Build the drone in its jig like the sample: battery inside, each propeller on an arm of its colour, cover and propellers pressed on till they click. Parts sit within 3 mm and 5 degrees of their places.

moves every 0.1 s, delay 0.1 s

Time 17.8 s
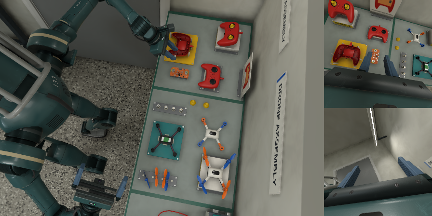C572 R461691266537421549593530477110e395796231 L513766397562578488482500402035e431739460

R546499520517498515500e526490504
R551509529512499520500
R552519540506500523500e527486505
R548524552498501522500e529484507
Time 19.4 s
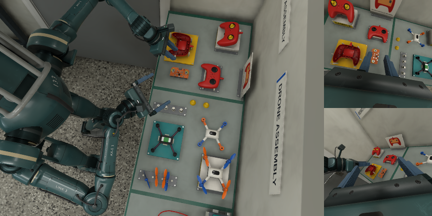C572 R496748350574529560553530421110e440761248 L513766397562578488482500402035e431739460

R492532504478497502500
R493526500482497502500
R495519499486497502500
R497512499490498501500
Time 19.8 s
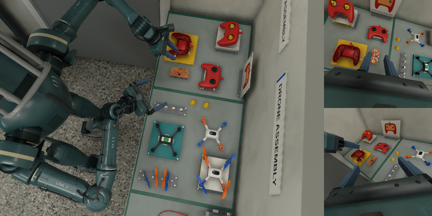C572 R493762351571549551556506417110e443753251 L512766397562578488482500402035e431739460

R498507499495499500500
R499503499498500500500
hold
hold
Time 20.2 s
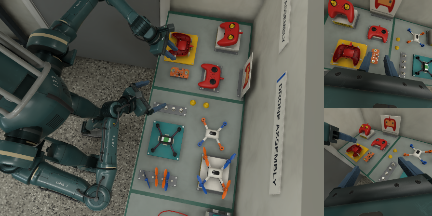C572 R492764351570553548557500418110e443751251 L512766397562578488482500402035e431739460

R500511500499500502460
R500524500498500504460
R500537500497500506460
R499547500496500507460
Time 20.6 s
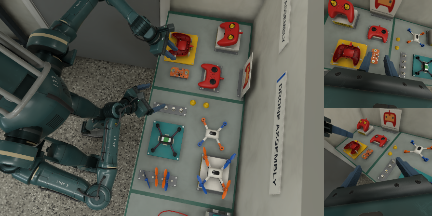C572 R492771350568557547557500418094e443753252 L512766397562578488482500402035e431739460

R499550500495500508460
R498547500495500508460
R498536500496500506460
R499524499498500503463
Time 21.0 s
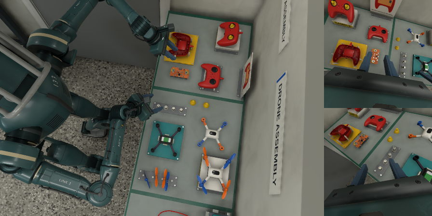C572 R492793350560568542557501418058e443759254 L513766397562578488482500402035e431739460

R500512499499500501500
hold
hold
hold
